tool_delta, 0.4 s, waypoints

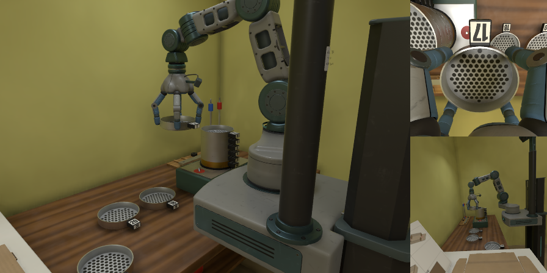R -93 205 978, 0 100 0, -100 0 -5, 117, tips 0 -67 157, 68 0 158, 0 69 158, -67 0 158. Base. Camera 478, 0 26 97, 100 0 0

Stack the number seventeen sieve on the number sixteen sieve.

R463398478501500500485t500514500i475501499m500473499r525501499 B500500500
